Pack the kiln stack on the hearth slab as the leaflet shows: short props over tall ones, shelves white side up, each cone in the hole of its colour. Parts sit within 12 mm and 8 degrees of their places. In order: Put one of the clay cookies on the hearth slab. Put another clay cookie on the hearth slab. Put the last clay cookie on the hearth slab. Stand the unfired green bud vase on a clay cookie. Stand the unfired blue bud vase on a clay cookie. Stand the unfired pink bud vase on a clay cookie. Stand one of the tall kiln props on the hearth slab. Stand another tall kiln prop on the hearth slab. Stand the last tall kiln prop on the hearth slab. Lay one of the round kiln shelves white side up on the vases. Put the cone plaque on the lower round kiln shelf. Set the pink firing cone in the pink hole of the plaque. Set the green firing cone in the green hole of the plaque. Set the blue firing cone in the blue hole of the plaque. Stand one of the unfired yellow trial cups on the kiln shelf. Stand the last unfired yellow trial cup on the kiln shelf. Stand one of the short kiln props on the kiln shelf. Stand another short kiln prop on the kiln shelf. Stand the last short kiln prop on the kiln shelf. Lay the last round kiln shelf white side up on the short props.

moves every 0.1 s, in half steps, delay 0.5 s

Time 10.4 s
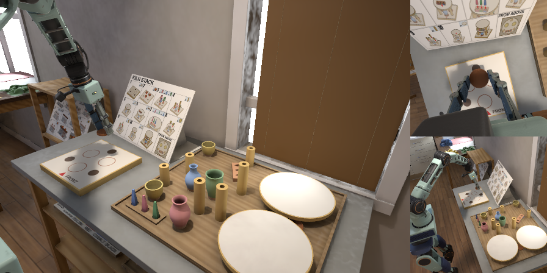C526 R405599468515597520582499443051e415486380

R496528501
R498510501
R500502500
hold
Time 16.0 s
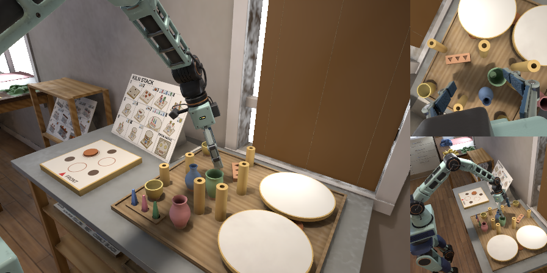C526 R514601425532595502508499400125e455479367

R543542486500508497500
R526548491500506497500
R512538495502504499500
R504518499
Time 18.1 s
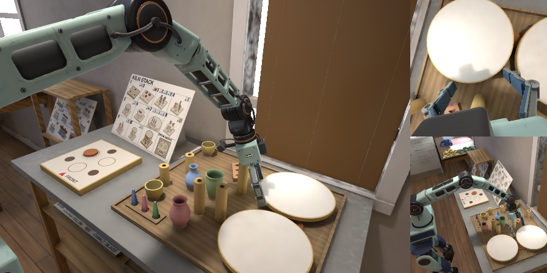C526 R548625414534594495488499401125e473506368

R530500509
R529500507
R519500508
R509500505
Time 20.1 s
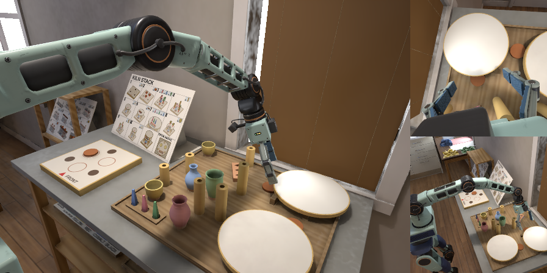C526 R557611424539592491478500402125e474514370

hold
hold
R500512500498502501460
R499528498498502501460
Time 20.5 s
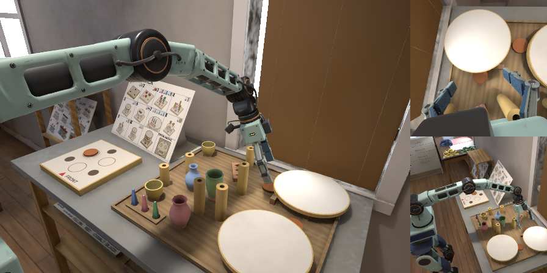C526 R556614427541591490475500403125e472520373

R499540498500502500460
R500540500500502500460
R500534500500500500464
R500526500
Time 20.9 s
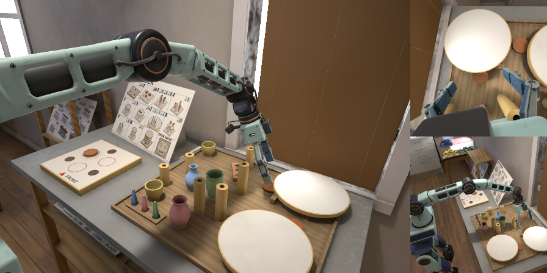C526 R556614427541591490475500403125e472520373

R500512500
R500506500
R500504500
hold
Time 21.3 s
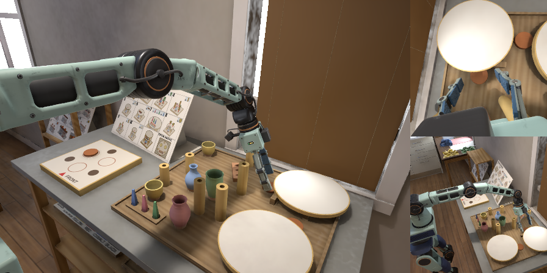C526 R555622426540591488473499404083e473528373

hold
R500500500500500500474
hold
hold
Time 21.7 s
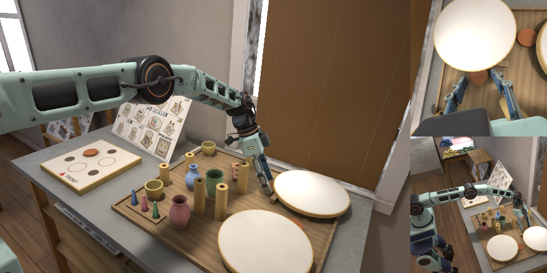C526 R555625427541591489474500404068e473531372

hold
hold
hold
R500500500500500500491
hold
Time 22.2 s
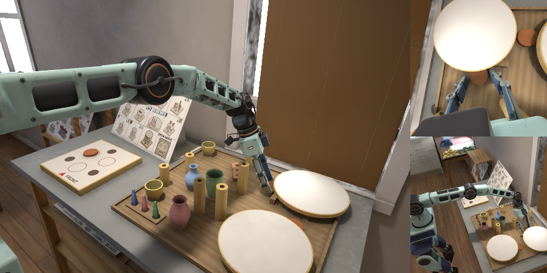C526 R555625427541591489474500404057e473531372

hold
R492498509
R485496520
R481494524
R482492522
R488486517
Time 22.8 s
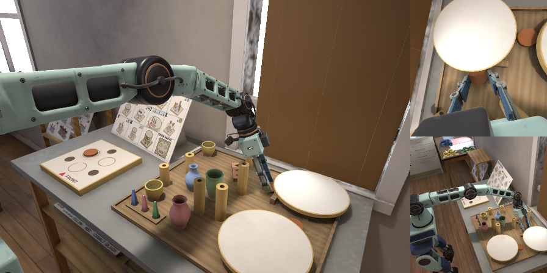C526 R555625427541591489474500404049e473531372

R493478511
R498470504
R498464501
R500450500
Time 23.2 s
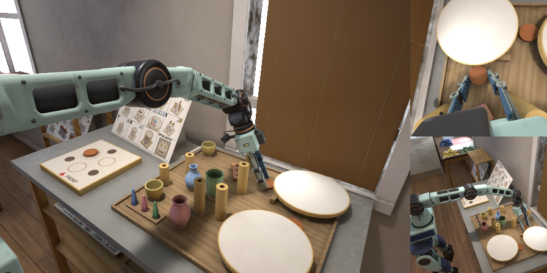C526 R552624430541591489474500404049e472533373

R500434500500498500500
R494428499498496501500
R487428500498496501500e492430491
R474438503500494500500
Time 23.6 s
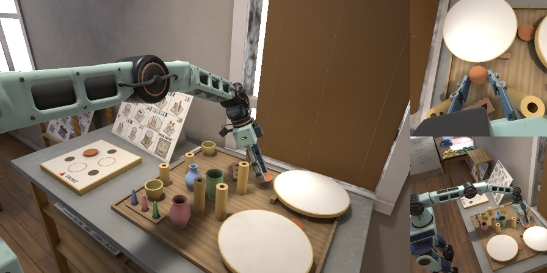C526 R551619433541591489474500404049e470531374

R458450506500494500500
R436464511498492501500
R421476511498492501500
R409490513500490500500
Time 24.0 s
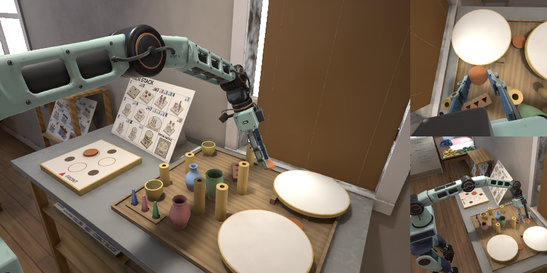C526 R550605433541591490476500403049e469519374

R402500513500488500500
R401510515498488501500
R401514515498486501500
R401514515498486501500
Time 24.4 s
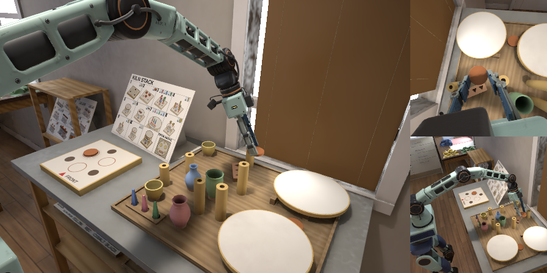C526 R539595435541591492482500402049e463502374

R399514516500486500500
R401516515500484500500
R398516514498484501500
R399514516498484501500
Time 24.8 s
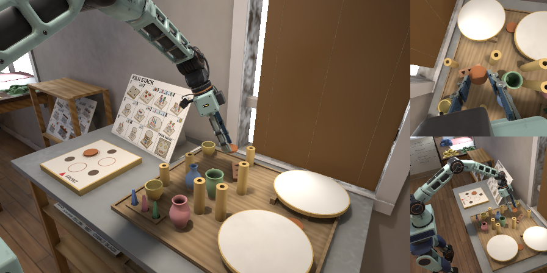C526 R517596438542591496491500400049e450489375

R400514517498484501500e454490501
R402516513498486501500e456492500
R401516515501486502500e452494501
R399516516501484502500e449496501
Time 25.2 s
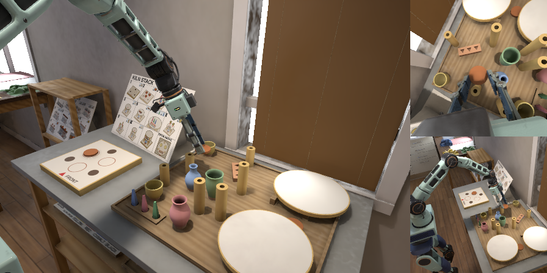C526 R495599441542591501503500400049e438484376

R399514516500484500500e447502502
R401514515500486500500e450504502
R399516516500486500500
R399516516500486500500
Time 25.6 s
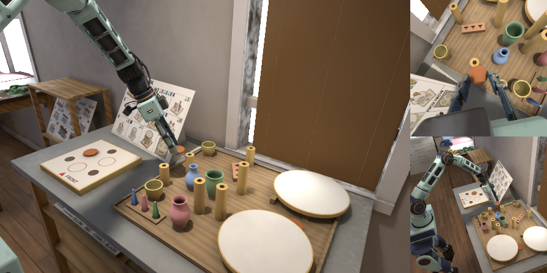C526 R472603444542591506515499401049e426481377

R399516516500486500500
R401516515500488500500
R402518516500488500500
R401522515501490502500
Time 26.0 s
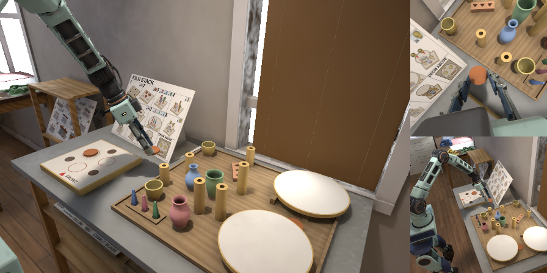C526 R450606448541591511526500404049e415481378

R408524514501492502500
R431524510500494500500
R453522505500494500500
R476514502
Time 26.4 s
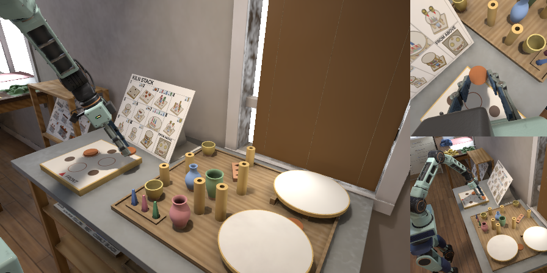C526 R427610451540591515536500407049e403484378

R491506502
hold
hold
hold
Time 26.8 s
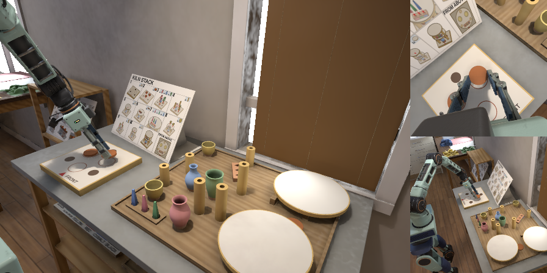C526 R410615454539591517541500409049e393491379

R500512500
R500526500
R500526500
R500518500
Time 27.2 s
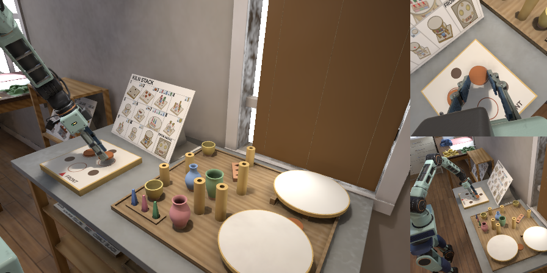C526 R407616454538591518542500409049e391492380

R499510498
hold
hold
R500502500498500501518
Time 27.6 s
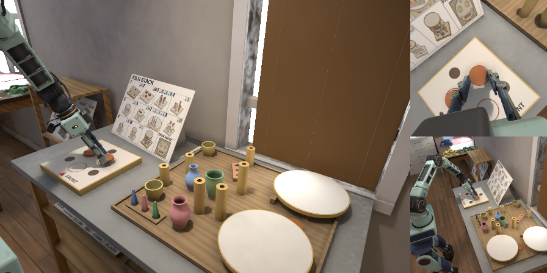C526 R407620454538591518542500409049e391494380

hold
hold
hold
hold
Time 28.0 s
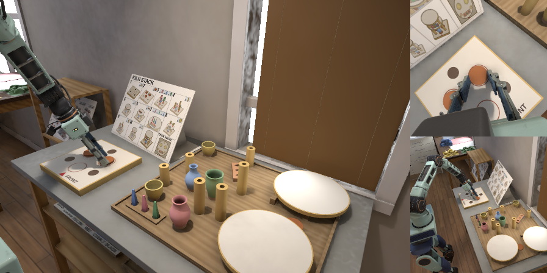C526 R407622454538591518542500409049e391496381

hold
R500490500
R504474499
R513458494e517464489
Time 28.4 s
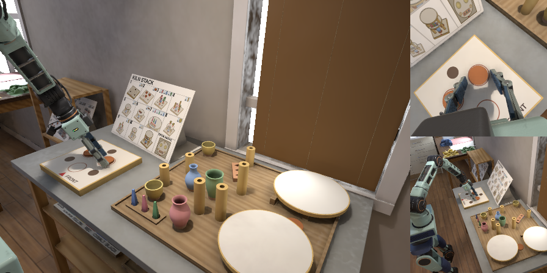C526 R407622454538591517542500409068e391496381

R530448486e527452486
R547448479498500501500
R564454471498498504500
R580464465497498505500
R591472459495498504500
